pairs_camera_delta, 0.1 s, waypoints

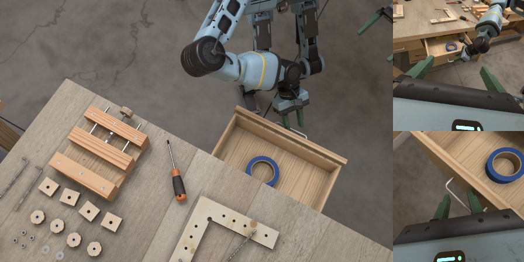R 332 -17 1357, 25 82 51, -90 39 -18, 40. L 520 -251 1155, -70 66 27, -53 -74 41, 110. Camera 1340, -1 -37 -93

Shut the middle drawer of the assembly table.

R: position x=-47 y=+79 z=-29 rotation rx=-6.5 ry=+7.0 rz=+14.8 grip=+1 | L: position x=+0 y=+0 z=+0
